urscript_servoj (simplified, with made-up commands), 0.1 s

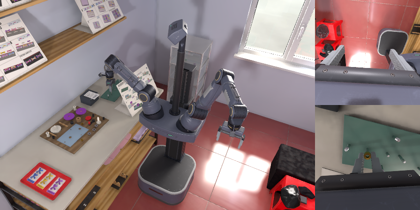R joints 88 37 -36 83 38 51 -67, -105 -658 69, 0 0 -100, -93 -37 0, 17. L joints 28 1 2 79 -18 91 -28, 341 463 407, 0 0 -100, 0 -100 0, 110. Torso joints 535. Base. Camera 1375 497 1441, -70 -32 -64, -45 89 4
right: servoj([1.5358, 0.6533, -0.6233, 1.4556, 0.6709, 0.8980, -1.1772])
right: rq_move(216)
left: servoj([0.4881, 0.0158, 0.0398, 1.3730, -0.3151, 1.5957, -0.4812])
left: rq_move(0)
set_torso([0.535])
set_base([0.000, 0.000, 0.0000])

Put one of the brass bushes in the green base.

right: servoj([1.5387, 0.6566, -0.6199, 1.4600, 0.6747, 0.8911, -1.1823])
right: rq_move(235)
set_base([0.000, 0.000, 0.0001])
